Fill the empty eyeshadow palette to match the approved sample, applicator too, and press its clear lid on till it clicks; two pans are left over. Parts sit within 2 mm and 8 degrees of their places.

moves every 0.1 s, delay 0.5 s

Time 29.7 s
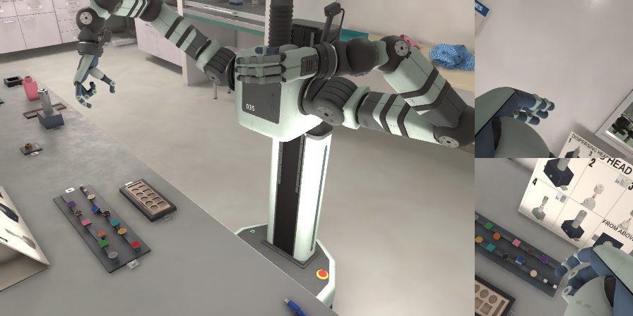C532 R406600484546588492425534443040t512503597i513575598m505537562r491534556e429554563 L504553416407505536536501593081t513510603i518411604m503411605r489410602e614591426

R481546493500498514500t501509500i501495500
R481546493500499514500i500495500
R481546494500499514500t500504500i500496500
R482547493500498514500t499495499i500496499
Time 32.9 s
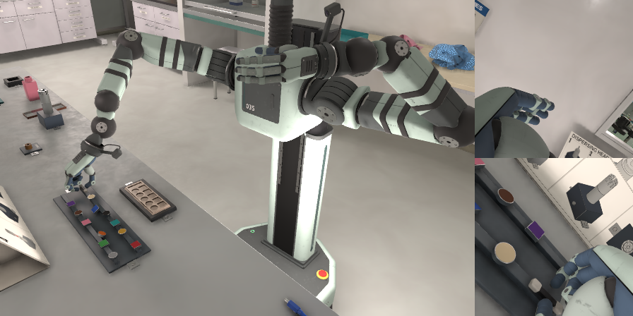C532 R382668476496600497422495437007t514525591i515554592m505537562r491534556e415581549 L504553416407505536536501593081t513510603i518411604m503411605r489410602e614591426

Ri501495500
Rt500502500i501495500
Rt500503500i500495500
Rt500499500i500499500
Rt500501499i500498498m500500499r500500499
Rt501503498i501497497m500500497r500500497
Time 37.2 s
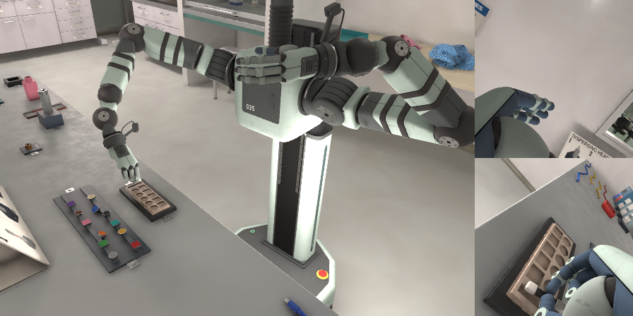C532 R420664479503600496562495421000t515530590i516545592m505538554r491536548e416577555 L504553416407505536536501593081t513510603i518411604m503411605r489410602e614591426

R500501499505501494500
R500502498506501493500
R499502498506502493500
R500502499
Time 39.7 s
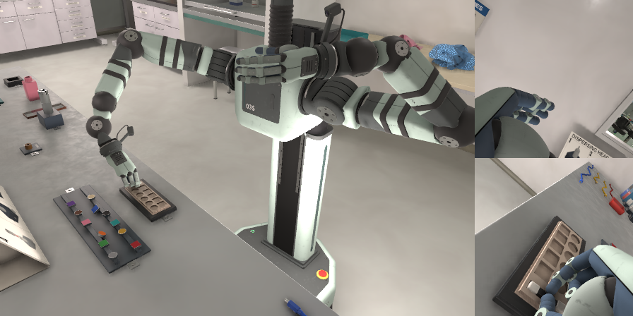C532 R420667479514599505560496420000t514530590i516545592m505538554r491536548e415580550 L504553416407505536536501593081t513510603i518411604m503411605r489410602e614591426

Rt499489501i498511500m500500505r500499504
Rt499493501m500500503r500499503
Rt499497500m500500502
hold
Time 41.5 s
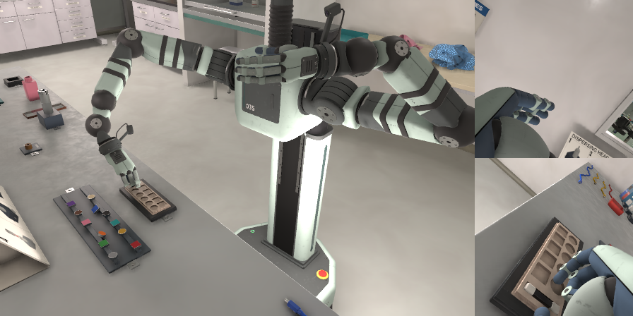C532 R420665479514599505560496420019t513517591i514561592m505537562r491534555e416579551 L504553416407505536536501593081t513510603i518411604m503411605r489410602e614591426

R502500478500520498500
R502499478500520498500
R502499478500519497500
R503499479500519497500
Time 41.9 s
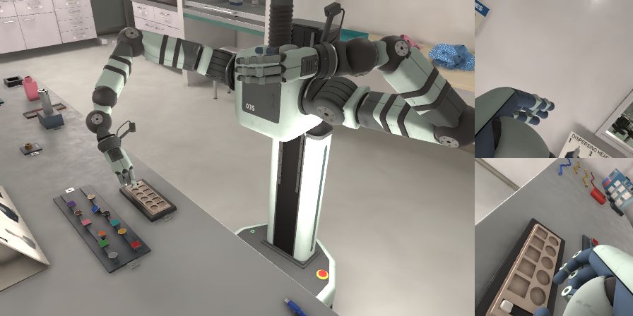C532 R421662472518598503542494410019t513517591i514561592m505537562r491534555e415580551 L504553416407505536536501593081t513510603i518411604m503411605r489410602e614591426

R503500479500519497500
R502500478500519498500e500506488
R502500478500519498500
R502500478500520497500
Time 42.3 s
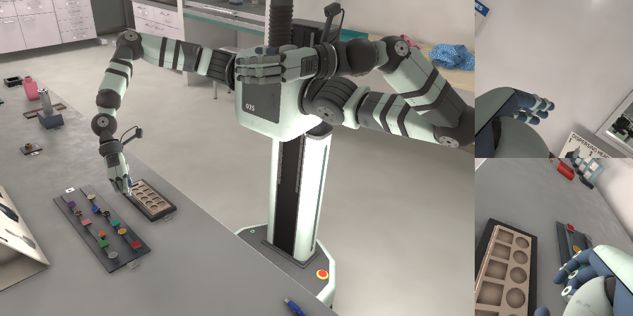C532 R422662462522597497514494401019t513517591i514561592m505537562r491534555e415581548 L504553416407505536536501593081t513510603i518411604m503411605r489410602e614591426

R502499478500520497500
R502499479500519498500
R503500479500519498500
R503499478500519497500
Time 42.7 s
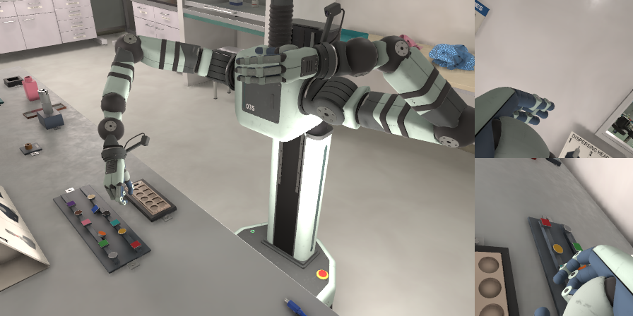C532 R423662452525596490486494401019t513517591i514561592m505537562r491534555e415583542 L504553416407505536536501593081t513510603i518411604m503411605r489410602e614591426

R502500478500519497500
R502500479500519498500
R502502482501518498500
R502505486500514498500
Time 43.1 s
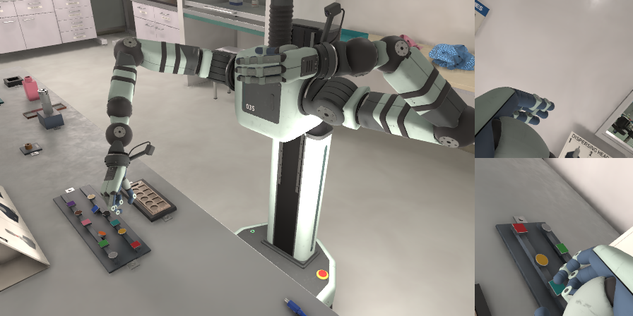C532 R423662442525595483458495409019t513517591i514561592m505537562r491534555e417583534 L504553416407505536536501593081t513510603i518411604m503411605r489410602e614591426

R501506492500509499500
hold
R501500500500501500500
hold
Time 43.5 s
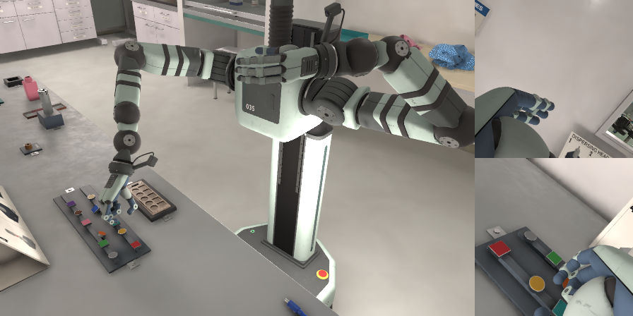C532 R424662432524594477434498425019t513517591i514561592m505537562r491534555e421584522 L504553416407505536536501593081t513510603i518411604m503411605r489410602e614591426

R500499501
R499501501t501504500i501496500
R498505501t501505500i501495500
R498508500i501495500
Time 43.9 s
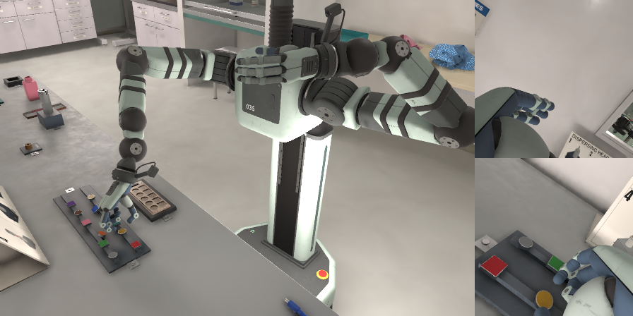C532 R425664429523594474426499433019t513517591i514561592m505537562r491534555e423585518 L504553416407504536536501593081t513510603i518411604m503411605r489410602e614591426

R499508500t500503500i500495500
R500506500499501500500t500502500i500495500
Rt500502500i500495500
R500500501500500500500t501503500i501495500
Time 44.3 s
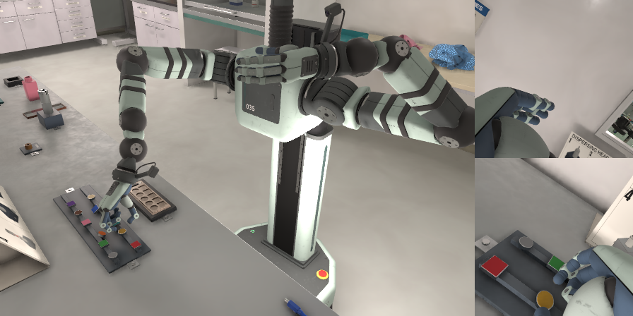C532 R425664429523594474426499433016t514519591i514559592m505537562r491534555e423585518 L504553416407505536536501593081t513510603i518411604m503411605r489410602e614591426

R500499502t500502500
Rt500501498i500497498
Rt500504497i501495497m500500497r500500498
hold
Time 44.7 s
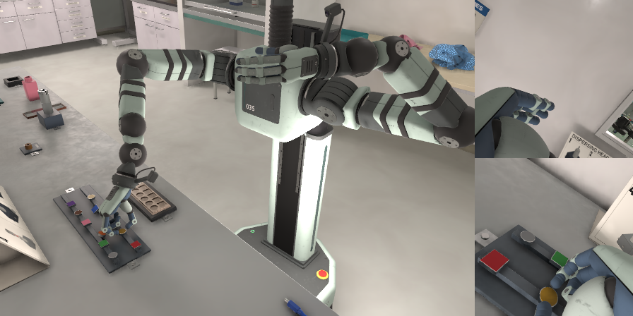C532 R424667428522594473425499433009t514523591i515553592m505537562r491534555e423587517 L504553416407505536536501593081t513510603i518411604m503411605r489410602e614591426

Rt500506498i501494497r500500497
Rt500505498m500500497
R500495502r500500498e499500502
R500488504m500500497r500500498e498497504
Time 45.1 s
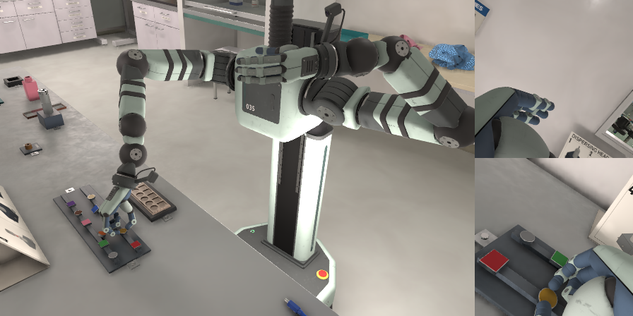C532 R424667428522594474426499433008t514523591i515551592m505537562r491534555e423587517 L504553416407504536536501593081t513510603i518411604m503411605r489410602e614591426

R499484514
R498487530m500500497r500500498
R498493545
R497497553m500500498r500501498
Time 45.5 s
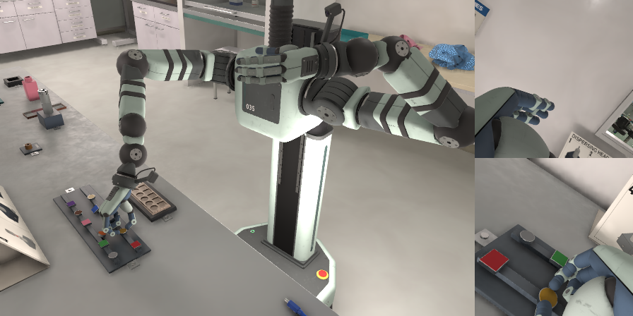C532 R424667428522594474426499433008t515524591i515552592m505537558r492534552e423587518 L504553416407504536536501593081t513510603i518411604m503411605r489410602e614591426

R497498556
R498499557
R498501554m500501499r500501498
R498503547e497511550
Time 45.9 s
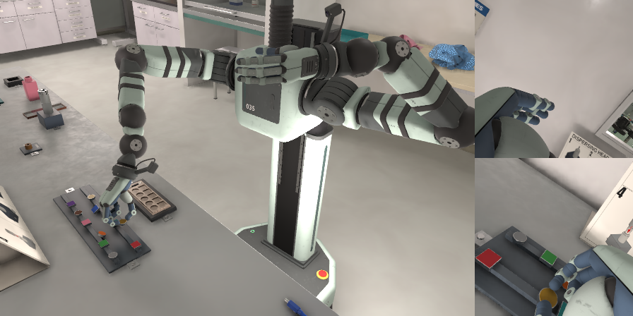C532 R424662437522594474425499433008t515524591i515552592m505537555r492534550e419583529 L504553416407504536536501593081t513510603i518411604m503411605r489410602e614591426

R499506534e499512536
R500511518
R500510506
R500505502
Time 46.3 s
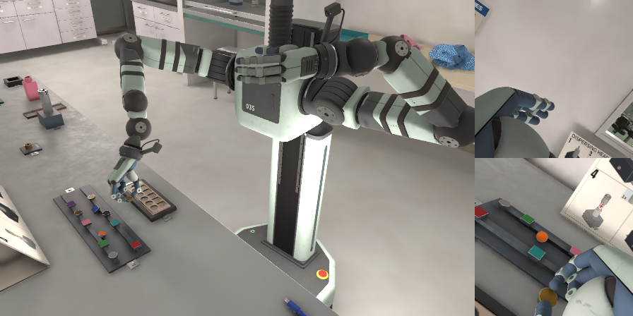C532 R422662461522594474425499434008t515524591i515552592m505537554r491535548e415582551 L504553416407505536536501593081t513510603i518411604m503411605r489410602e614591426

hold
hold
R500499501500500501500
hold
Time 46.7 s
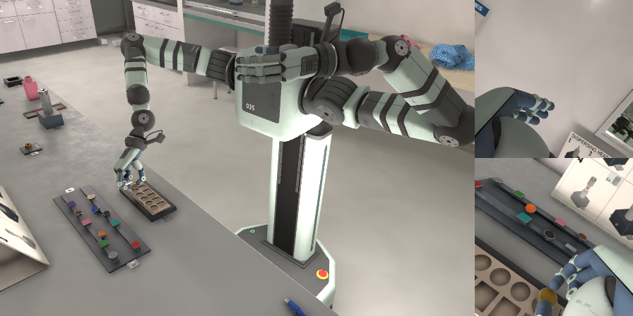C532 R422665473523594474425500433008t515524591i515552592m505538553r491535547e414586561 L504553416407505536536501593081t513510603i518411604m503411605r489410602e614591426

hold
R501501500
R501502499
hold
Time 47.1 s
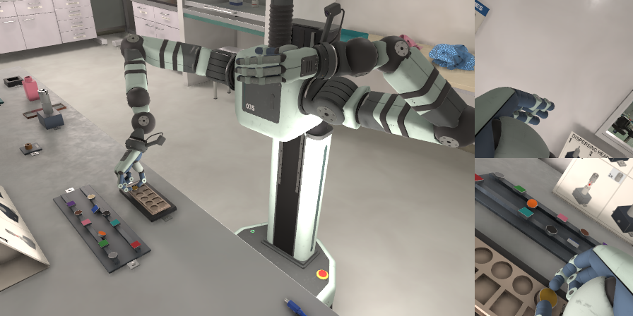C532 R422666473523594474425499433008t515524591i515552592m505538553r491535547e414587561 L504553416407505536536501593081t513510603i518411604m503411605r489410602e614591426

hold
hold
R501500501t500503499i501497499
R501501501t500499500i500499500
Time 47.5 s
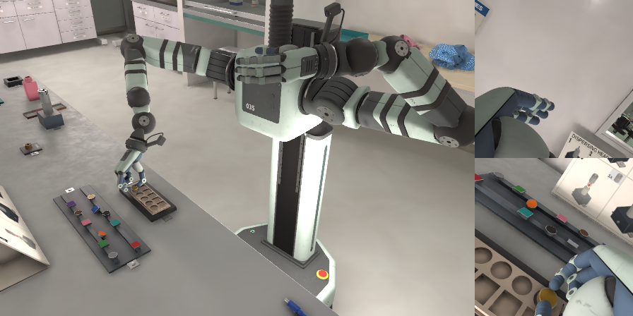C532 R422666472522594474425499433008t515524591i515552592m505538553r491535547e414587561 L504553416407505536536501593081t513510603i518411604m503411605r489410602e614591426

Ri500501500
Rt500499500
Rt500499500i500503500
Rt499496500i499506500m500499504r500499504
R501499501t499493499i499509499m500500505
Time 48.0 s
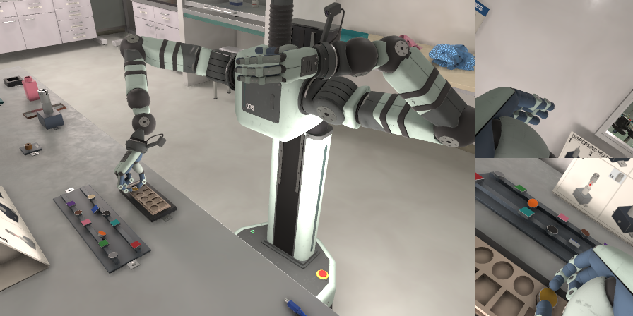C532 R422667472522594474425499433008t515524591i515552592m505538553r491535547e414587560 L504553416407505536536501593081t513510603i518411604m503411605r489410602e614591426

R501497501t499495499m500500505r500499505
R500494501t500498500m500500505r500499505
R500492500500499500500t500501500i500501500m500499504
R498490499500495500500m500499503r500500503
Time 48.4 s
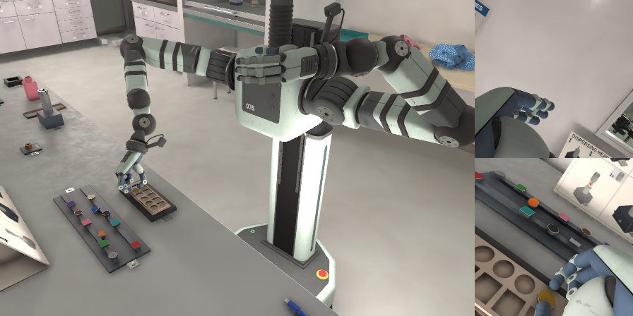C532 R422667472522594474425499433011t514522591i515553592m505538553r491535547e414587560 L504553416407505536536501593081t513510603i518411604m503411605r489410602e614591426

R495489496500490501500m500500502
R493492494500485502500
R491496493500482503500
R490497492500482503500
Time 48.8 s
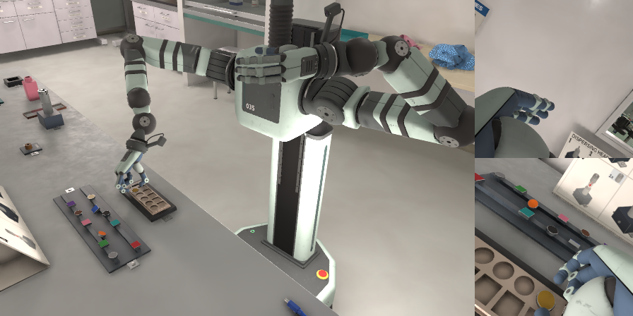C532 R422666472522594474426499433020t513517591i514561591m505537560r492534553e414586561 L504553416407505536536501593081t513510603i518411604m503411605r489410602e614591426

R490498492501482503500
R491499492501481502500
R491499491500481502500
R491499491500482503500
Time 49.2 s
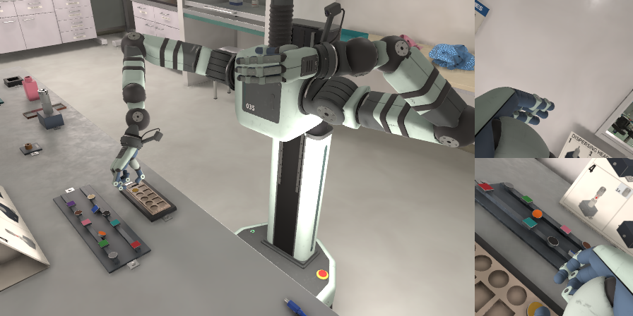C532 R420662470524595478438498422019t514518590i514561591m505537562r492534555e414585562 L504553416407505536536501593081t513510603i518411604m503411605r489410602e614591426

R491500492500482503500
R491500492500481502500
R491499492501481502500
R491499492501482503500
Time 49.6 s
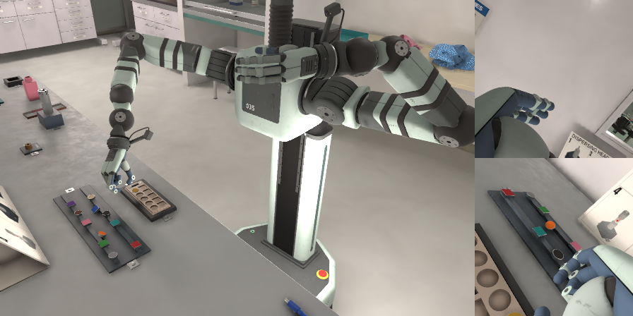C532 R415662467525596487462497408019t514518590i514561591m505537562r492534555e414584558 L504553416407505536536501593081t513510603i518411604m503411605r489410602e614591426

R491500492501482503500
R491500492500482502500
R491499491500482502500
R491499492500482503500
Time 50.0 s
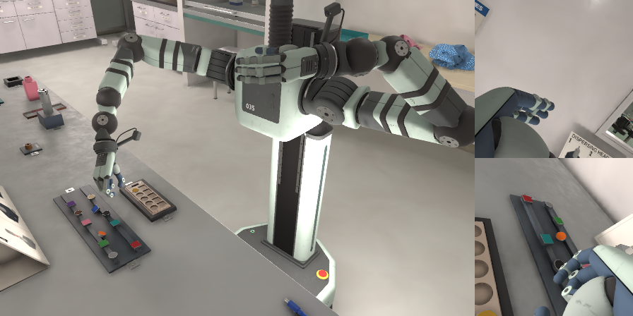C532 R411662463524597494489496401019t514518590i514561591m505537562r492534555e414584550 L504553416407505536536501593081t513510603i518411604m503411605r489410602e614591426

R491499492500482503500
R491500492501482503500
R491501492501482503500
R491501492500481502500
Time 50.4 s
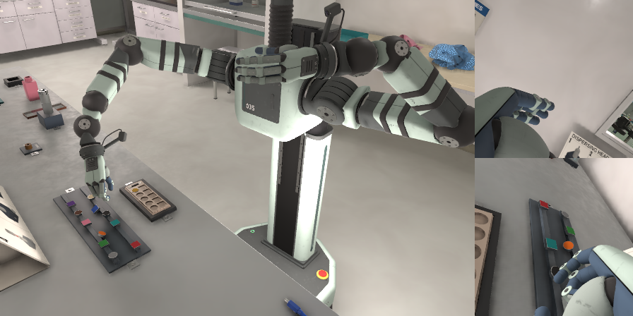C532 R407662459521598501517498401019t514518590i514561591m505537562r492534555e415584540 L504553416407505536536501593081t513510603i518411604m503411605r489410602e614591426

R492502493500482502500
R494505495501485502500
R497507498501489502500
R499505500500494501500
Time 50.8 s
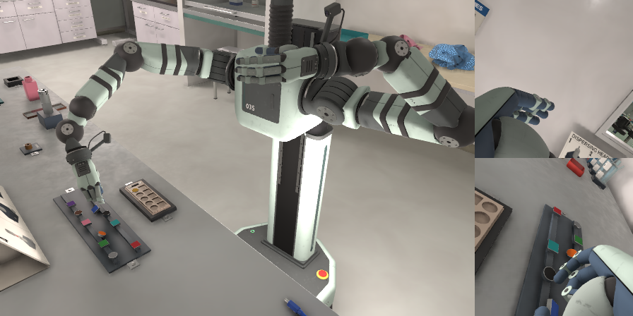C532 R403662455515599507543500410019t514518590i514561591m505537562r492534555e419586527 L504553416407505536536501593081t513510603i518411604m503411605r489410602e614591426

R500501501
hold
hold
R501505501497500502500t500501500i500498500
